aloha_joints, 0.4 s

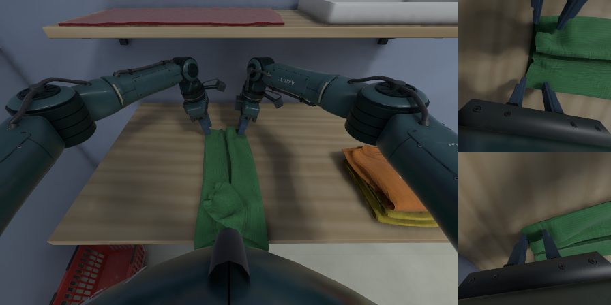R joints 89 7 -96 44 -78 76 -56, 623 -43 814, 5 21 -98, -100 -1 -5, 31. L joints 89 13 -93 49 100 -77 -56, 622 76 815, 5 -22 -97, -100 1 -5, 32. Torso joints 270. Base. Head 0 45. Camera 111 0 1200, 71 0 -71, 0 -100 0
[1.545, 0.229, -1.625, 0.854, 1.743, -1.339, -0.980, 0.30, 1.559, 0.126, -1.671, 0.764, -1.361, 1.330, -0.970, 0.28, 0.270, 0.000, 0.000, 0.000, 0.000, 0.786]

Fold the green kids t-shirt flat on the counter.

[1.541, 0.223, -1.623, 0.839, 1.748, -1.350, -0.989, 0.30, 1.554, 0.115, -1.668, 0.737, -1.354, 1.339, -0.985, 0.28, 0.270, 0.000, 0.000, 0.000, 0.000, 0.785]
